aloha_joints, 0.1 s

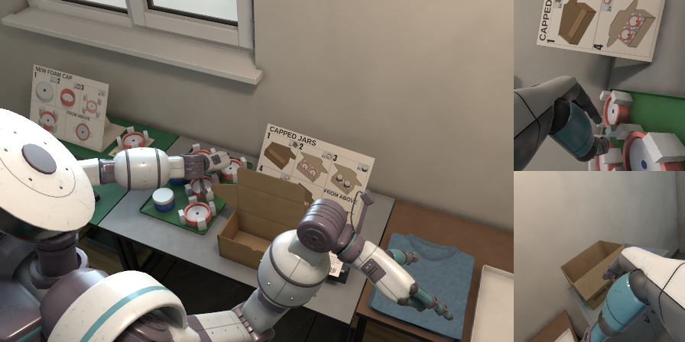R joints 48 -4 20 135 115 100 -107, 513 -535 530, 65 -49 -58, -61 -79 0, 83, tips 21 -14 152, 22 125 154, 8 54 93. L joints 59 47 -65 85 5 -52 28, 832 401 99, 30 57 -76, -93 34 -11, 15, tips 21 -33 153, 23 -83 155, 8 -54 93. Torso joints 542. Base. Camera -129 -640 1376, 56 48 -68, 63 -77 -2
[1.025, 0.826, -1.127, 1.482, 0.095, -0.899, 0.492, 0.12, 0.021, -0.033, 0.153, 0.023, -0.083, 0.155, 0.008, -0.054, 0.093, 0.834, -0.064, 0.345, 2.354, 2.004, 1.737, -1.867, 0.70, 0.021, -0.014, 0.152, 0.022, 0.125, 0.154, 0.008, 0.054, 0.093, 0.542, 0.000, 0.000, 0.000]

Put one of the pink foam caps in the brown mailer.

[1.007, 0.822, -1.136, 1.476, 0.065, -0.889, 0.522, 0.12, 0.021, -0.033, 0.153, 0.023, -0.082, 0.154, 0.008, -0.054, 0.094, 0.837, -0.063, 0.344, 2.355, 2.004, 1.738, -1.868, 0.70, 0.021, -0.014, 0.152, 0.022, 0.130, 0.153, 0.008, 0.054, 0.093, 0.541, 0.000, 0.000, 0.000]
